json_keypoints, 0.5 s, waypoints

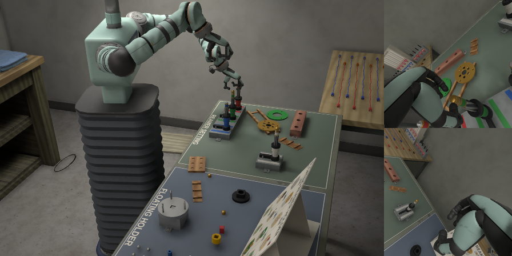R 457 -334 1392, 0 0 -100, 100 0 0, 14, tips 14 21 91, 14 58 92, 5 36 62. L 506 111 1079, 0 0 -100, -100 4 0, 16, tips 14 -18 90, 14 -58 92, 5 -36 63. Base. Camera 509 -1816 1952, -9 87 -49, 100 9 -3
{"right": {"points": [456.2, -334.2, 1511.9, 439.6, -333.9, 1391.9, 473.5, -333.9, 1392.0], "thumb": [14.2, 20.7, 90.8], "index": [14.3, 58.1, 92.0], "middle": [5.2, 36.4, 62.0]}, "left": {"points": [506.4, 110.7, 1198.6, 488.1, 111.4, 1078.6, 524.1, 109.9, 1078.5], "thumb": [14.0, -18.5, 90.5], "index": [14.1, -58.1, 91.5], "middle": [5.3, -36.2, 62.9]}, "base": [0.0, 0.0, 0.000]}

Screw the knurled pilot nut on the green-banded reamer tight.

{"right": {"points": [456.2, -333.9, 1511.9, 439.3, -333.8, 1391.9, 473.8, -333.8, 1392.0], "thumb": [14.3, 19.9, 90.6], "index": [14.3, 58.2, 91.9], "middle": [5.2, 36.4, 62.1]}, "left": {"points": [507.9, 111.4, 1185.6, 490.8, 112.0, 1065.7, 524.3, 110.6, 1065.6], "thumb": [14.0, -21.4, 90.4], "index": [13.6, -57.5, 91.0], "middle": [5.3, -36.2, 61.9]}, "base": [0.0, -0.1, 0.000]}
